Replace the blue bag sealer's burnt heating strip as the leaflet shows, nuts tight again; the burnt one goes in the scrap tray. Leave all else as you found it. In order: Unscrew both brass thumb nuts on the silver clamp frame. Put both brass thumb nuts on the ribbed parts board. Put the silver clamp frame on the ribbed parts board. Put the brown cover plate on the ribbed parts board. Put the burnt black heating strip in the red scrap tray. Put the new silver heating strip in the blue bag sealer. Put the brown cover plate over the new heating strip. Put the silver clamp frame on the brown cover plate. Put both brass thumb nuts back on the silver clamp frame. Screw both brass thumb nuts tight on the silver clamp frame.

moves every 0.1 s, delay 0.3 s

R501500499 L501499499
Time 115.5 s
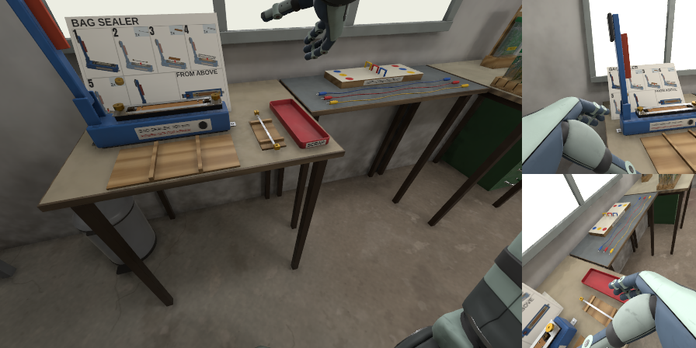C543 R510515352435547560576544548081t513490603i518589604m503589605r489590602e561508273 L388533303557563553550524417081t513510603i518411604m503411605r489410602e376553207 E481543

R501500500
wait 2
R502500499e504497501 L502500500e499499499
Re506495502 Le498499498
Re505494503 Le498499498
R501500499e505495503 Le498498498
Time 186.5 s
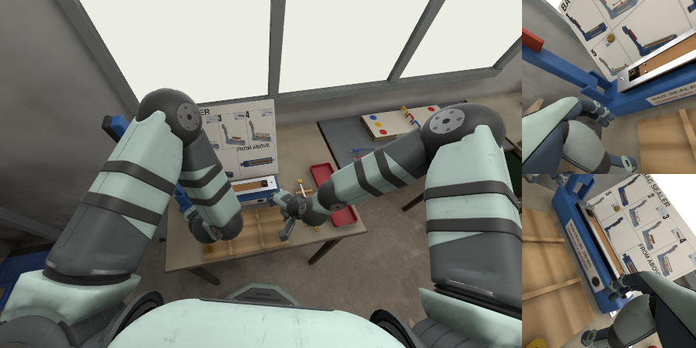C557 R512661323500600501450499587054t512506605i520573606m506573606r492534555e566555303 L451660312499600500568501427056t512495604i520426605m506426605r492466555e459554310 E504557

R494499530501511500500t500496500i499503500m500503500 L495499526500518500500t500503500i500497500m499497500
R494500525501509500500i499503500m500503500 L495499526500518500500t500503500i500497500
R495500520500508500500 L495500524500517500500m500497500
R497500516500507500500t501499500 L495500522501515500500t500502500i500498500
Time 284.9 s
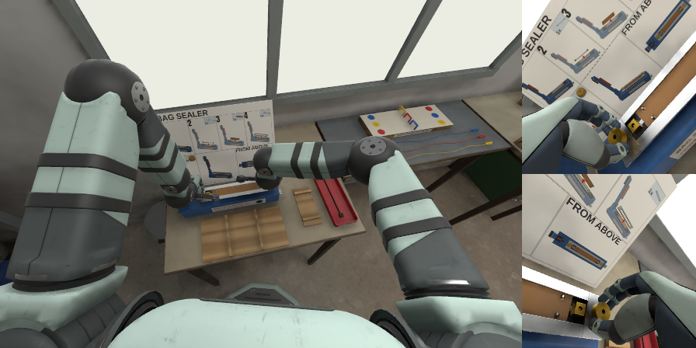C557 R507664349500600500521500598021t513521605i520554605m505555605r491536547e554577306 L445663336501600500527499404020t514478604i521446606m505444605r492464547e451546309 E504557

R500499498500446501500i499508500m500506500r500499504e533492493 L500500500501446501500t500507500i499492500m500495500r500501504
R499499499500444501500t500497500i500505500r500499504 L500500499501444501500t499504500i500494500
R499499499500444501500r500499504 L500500499500445500500r500501505
R499499499500444501500r500499504 L499500499500446500500r500501504
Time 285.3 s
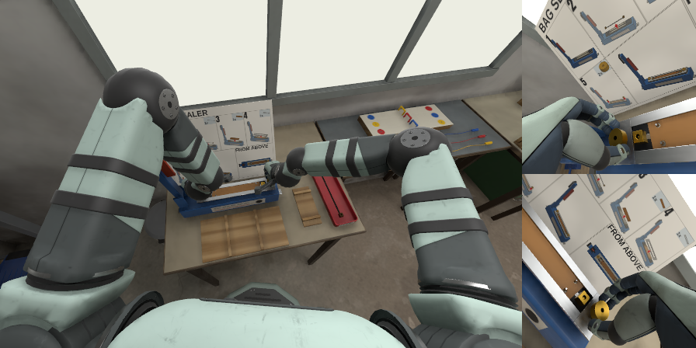C557 R507664349501600500455501589028t513519605i520559605m505559605r491536547e569570304 L444663337500600500582499442027t513481605i520442606m505441605r492464548e458551309 E504557

R499499499500444501500r500499504 L499500499500446500500r500501504
R500500499500445501500t500501500i500499500m500499500r500499503 L499500498500446500500t500498500i500502500m500501500
R500500498500448501500t500505500i500495500m500496500 L499500498500448500500t500495500i499506500m500505500
R500500498500451500500t500508500i500494500m500492500 L499500498500451500500t500492500i499507500
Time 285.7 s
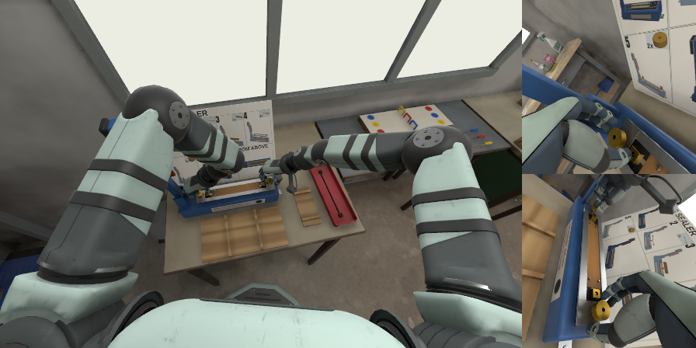C557 R507664349501600500403501525033t513517604i520563606m505562605r491535553e565570305 L444663337500600500597500523033t513484605i520438606m505438605r492466554e456560312 E504557

R500499498500461500500t500505500i500494500m500495500 L500500498500462500500t500495500i500507500m500505500
R500499497500481500500t500504500i500498500 L500500498500482500500t500496500i500506500m500505500
Rt500504500m500501500 Lt500496500i500501500m500501500
Rt500504499i500496499m500497499 L502499497500500500500t500499499i500503499m500502499
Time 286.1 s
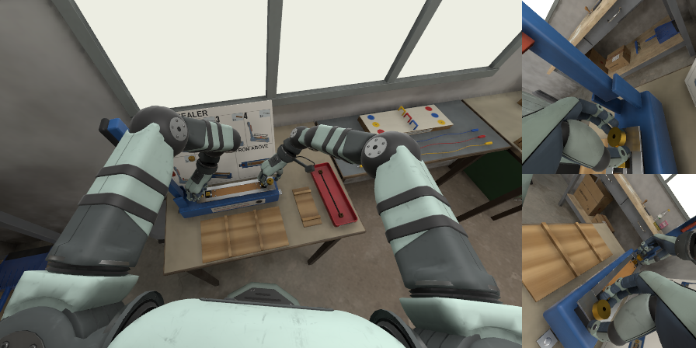C557 R507664349500600500413500451023t513522605i520558606m505557606r491534555e548580305 L444663336500600500554500584023t513478605i520443606m505442606r492466555e452570313 E504557

R501500498499509500500t501510497i499493498m500493498r500500498 L502500498500509500500t500493498i499506498m500505498r500500499
R500500498499528500500t502515495i499490497m500490496 L501500498500528500500t500487496i499510497m500508497r500500497
R501499498500544500500i499492498r500500498 L501499498500544499500t500484495i498511497m500508497
R501498498501551500500t502516495i499492498m500492497r500500498e546482497 L501499498500551500500
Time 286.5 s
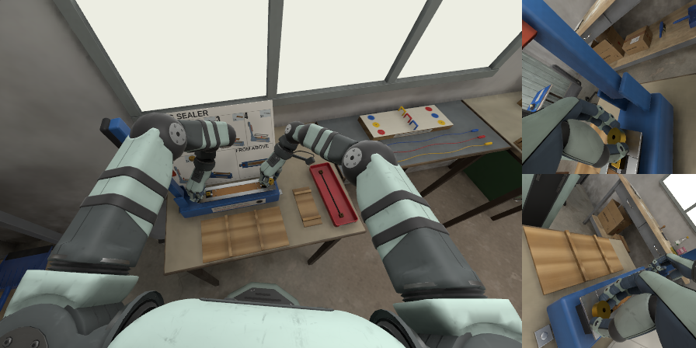C557 R507664349500600500417500444020t513524605i520556605m505557605r491534555e548580306 L444663336500600500547500588020t513476604i520445606m505443606r492466555e452571313 E504557

R500498498500553500500r500500498 L501499499500554500500m500508497r500500498
R500498498500554500500r500500498 L501499499499555500500r500500498
R500498499500555500500 L500499498500556500500r500500498
R500498499500555500500r500500498e505502499 L500499498500556499500
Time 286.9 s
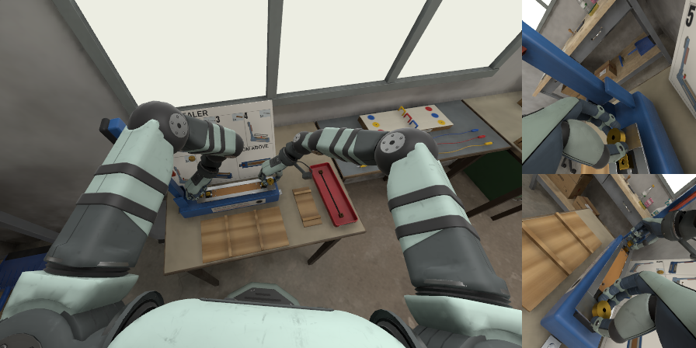C557 R507664349500600500400500507017t512525604i520554605m505555605r491534552e566571304 L444663336500600500591500541017t513475604i520447606m505445605r492466552e456560312 E504557

R500499499500555499500 L500499498500555499500t501484495r500500498
R500499499500555499500e477509507 L499499498500555500500
R499499500500553500500t503515495i498491497r500501498 L499499498500553500500
R499499500500547500500 L499499498500547500500r500499498
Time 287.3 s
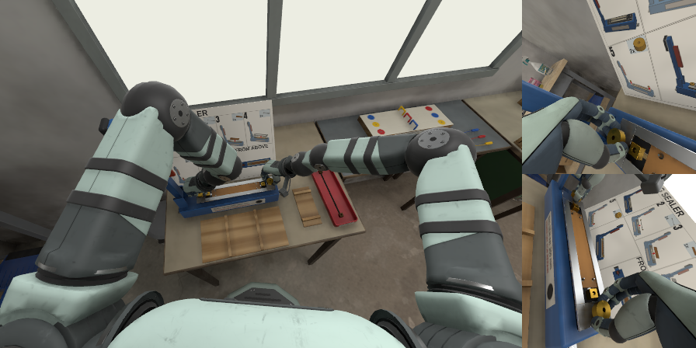C557 R507665349500600499439500579017t512525604i521555605m505555605r491534550e569571304 L445664336500600500591500459017t513475604i520447606m506445605r492466550e458552309 E504557

R500499501500541499500 L499499498500541500500
R500499500500534499500t502510497i499495499m500495498e463517501 L499499499500533500500t500489497i499506498m499505498r500500499
R500498500501519499500t500503499i500499500m500499500 L499498499500518500500t500497500i500501500m500501500r500501501
R501497500500502499500t500501500i500501500m500501500r500500501 L499497499500501500500t499500500i500499500m500499500
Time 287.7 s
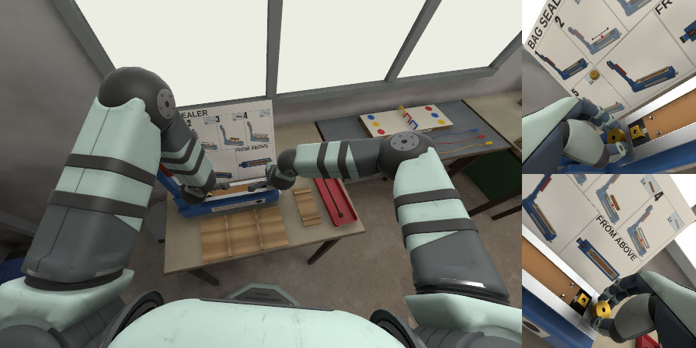C557 R507664349499600499509501600017t513525604i521554605m505554605r491535548e554577306 L445664336500600500538500408017t513475604i520447606m506445605r492466548e450547309 E504557

R501498500500482500500t501500500i500502500m500501500 L500498499500482500500t499500500
R501498499500468500500m500502500 L501498499500468500500t499500500i500499500m500499500
R502499498500460500500t500501500i500502500 L501498500501461501500t499500500m500499500
R502500498500452500500t499498499i500504500m500504500e542486494 L500499500501453501500t500503500i500497500m500496500
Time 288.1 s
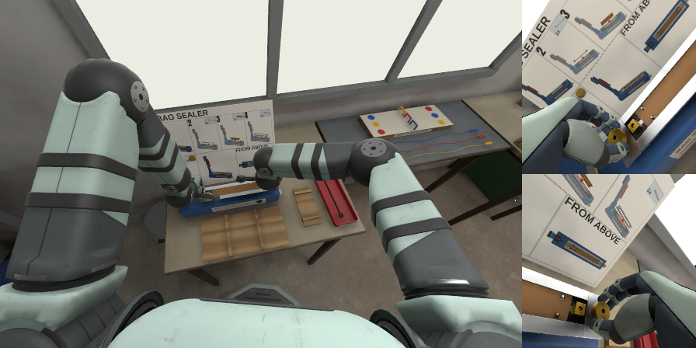C557 R507663349500600500526500597020t512522604i521554605m505555605r491535548e553578306 L445663336500600499523499403020t514477605i520445606m506444605r492466548e450546309 E504557

R501500499500447500500t499494500i500506500m500506500r500499502 L500500500500447500500t500507499i499491499m500494500r500500503
R500499499500445501500t500495500r500499504 L500500500500445500500t500507499i499493499r500500504
R499499500500444501500i499503500r500499505e511497497 L500500499500445501500t500504500m500498500r500500505
R499499500501444501500r500500504 L500500498500446501500t500501500r500500504
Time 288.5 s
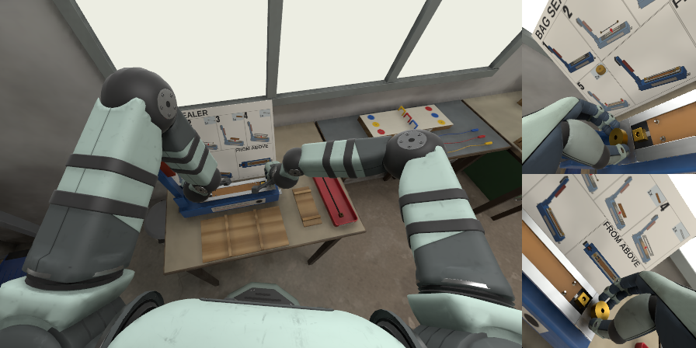C557 R507664349501600500463501593024t512521604i521558605m505558605r491535549e568571304 L444663337500600500577500436025t513480605i520443606m506441605r492466549e457550309 E504557

R500500499500444501500 L499500498500445500500t500499500i501500500
R500499499500444501500t500499500 L499500499500445500500i501501500
R500500499500446500500t500503500i500497500m500497500r500500501 L499500499500447500500t500497500i500502500m500503500r500500501
R500500498500450500500t500505500i500494500m500493500 L499500498500451500500t500493500i500505500m500506500
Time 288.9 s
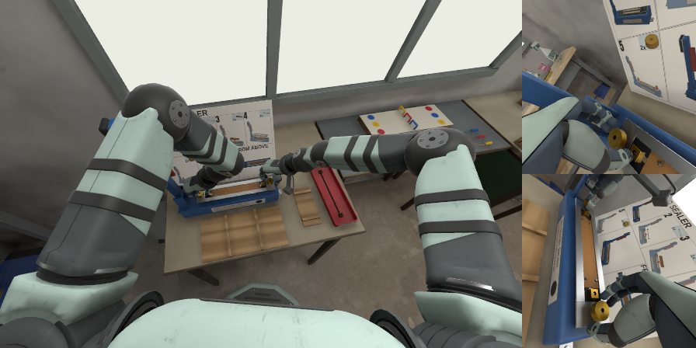C557 R507664349501600500406500534032t512517604i520562605m505562605r491534554e567571304 L444663336500600500599500515035t513485604i519437605m506438605r492467554e456559311 E504557

R499499497500456500500i500491500m500495500 L499500497500456500500t500490500i500508500m500505500
R500499497500473500500t500504500i500495500m500495500 L500500497500473500500t500496500m500505500
R501499497500491500500t500504500i500501500m500494500 Lt500496500m499500500
Rt500504500 L501499498t500499500i499500500m500501500
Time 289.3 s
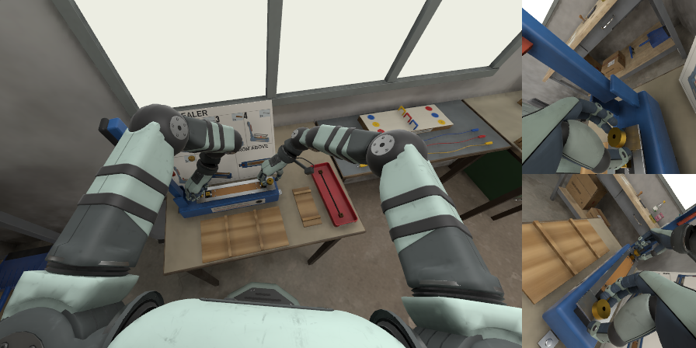C557 R507664349500600500410500457026t512520604i520558605m505558606r491534555e549578306 L445663336500600500559500581026t513480604i520441605m506442605r492467555e452570313 E504557

R502500498500503500500t500502499i500497499m500499499 L502500498500504500500t500492498i499503499m500504498r500499499
R501501498499520500500t501508498i499493499m500496498r500500499 L501500498500520500500t501489497i499505499m500506498r500500497
R501500498499539500500t502513496i499490498m500492496r500500497 L500499498500538500500
R501498498500549500500t502516495i499491498e546482497 L501499498500548500500r500500498
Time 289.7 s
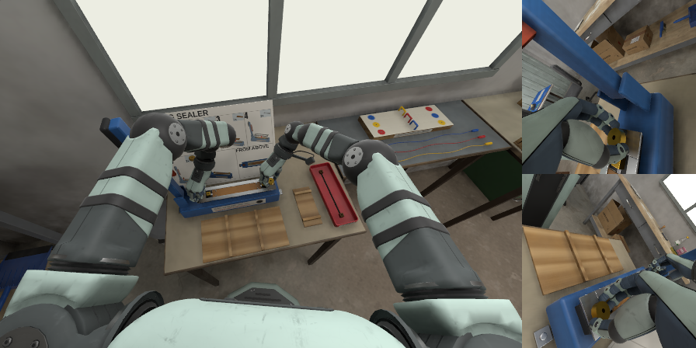C557 R507664349500600501418500443021t512523605i520558606m505555606r491534555e547580306 L445663336500600500546500589021t513477605i520444605m505443606r492467555e452571313 E504557

R501498498500553500500t503516495i499491497m500491496 L501499498500553500500t500490497r500500498
R501498498500554500500r500500498 L500499498500554500500t499490497r500500498
R500498498500555500500r500500498 L500499498500554499500t499488496i499506498m500506498r500500498
R500498498500555499500r500500498 L499499498500554499500t499487496i499507498r500500498
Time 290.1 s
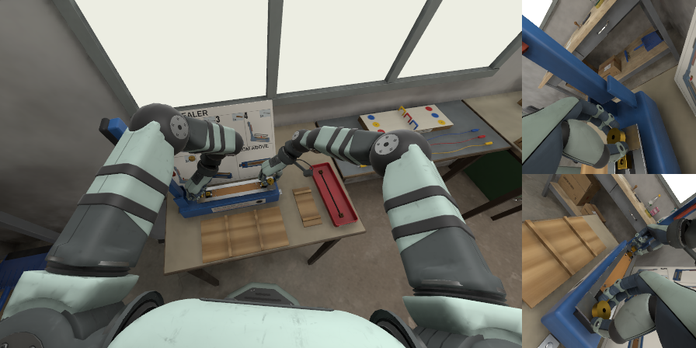C557 R507664349500600500400500499017t511525604i520555605m505554605r491534553e565572305 L444664336500600500588500548018t514475604i520445605m505444605r492466552e456562312 E504557

R499498499500555499500e497505501 L499499498500554500500t499486495m500507497r500500498e501490497
R499498499500555500500i498490498r500501498 L499499499500554500500r500499498e499486496
R500498499500555500500 L499499499500554499500m500506498r500499498
R499498500500549500500 L499499499500549499500
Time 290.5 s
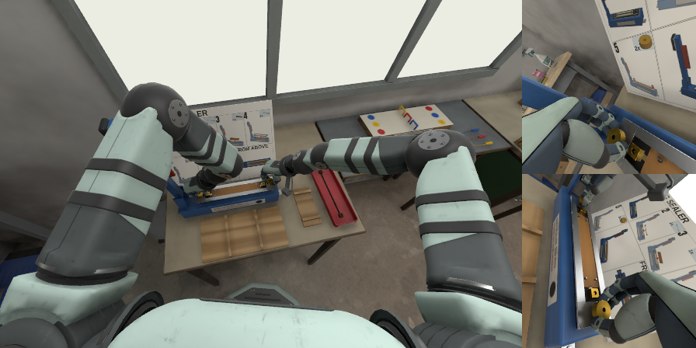C557 R507664349501600499432501573017t512525604i521555605m505554605r491534551e571572303 L445664336500600500594500467018t514475604i520445605m505445605r492466550e458553309 E504557

R499499500500543499500i498490497r500501498 L499499499500542499500
R499499500500539499500 L499499499500538500500r500499499
R500498499501525499500m500493498 L499499500501525500500
R500498499501510499500 L499498500
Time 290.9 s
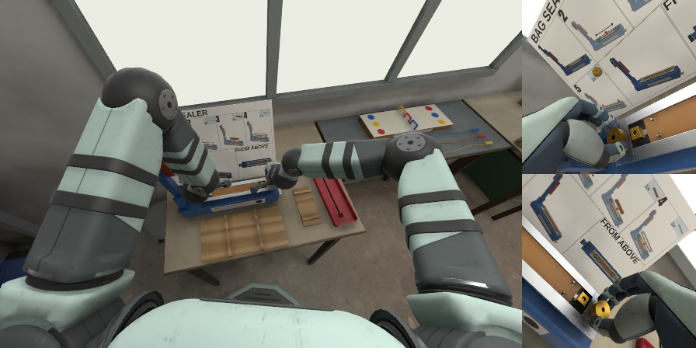C557 R507664349499600499503501600017t513524604i521554606m505553605r491535549e556578306 L445663336500600499544499410017t514475604i520445605m505444605r492465548e451547309 E504557

R501499499500502500500t503515496i498493498m500494498
Rt503513497i498494498m499495498 L499499500500500500500
Rt503512497i499495498 L499499500
Rm500496498
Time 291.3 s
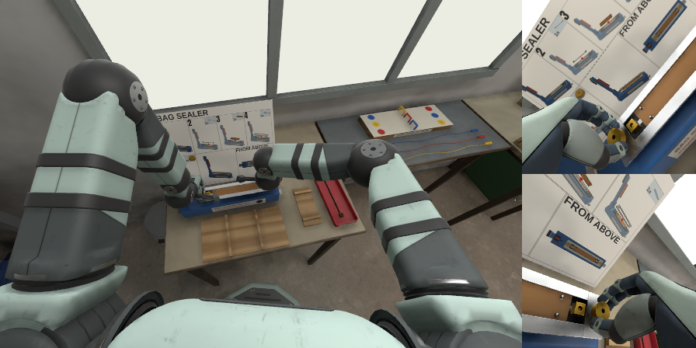C557 R507664349500600500533500595017t512524604i521553605m505553605r491536547e549580306 L445663336500600500516500401018t514475604i520445605m505444605r492464547e446546309 E504557

Rt502511497 Lt498488496i499506498m500505498
R500498499t501504499i499498500m500499500 L499498500t499495499i500502499m500502499
R500497500500499500500t500499500i499500500m499500500 L499497500500499500500t500501500i500499500m500499500
R500497499500487500500i500501500m500501500 L499498500500487500500
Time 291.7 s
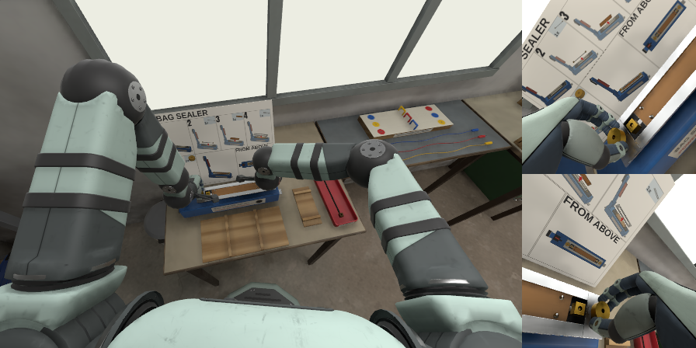C557 R507664349500600500532500595018t513523604i521554605m505553605r491536547e549580306 L445663336500600500516500401018t514475604i520445605m505444605r492464547e445546309 E504557

R500498498500472500500i500501500e533490500 L500499500500472500500i500499500m500499500
R501499498500464500500t500500499i500502500m500501500 L502498500500463501500t499500500i500499500m500498500
R502500498500456501500t500498500i500503500m500502500 L502498500500456501500t500501500i500498500m500497500
R501500498500449501500t500494500i500506500m500507500r500499502e538485494 L501499500500449501500t500504500i500495500m500495500r500501502
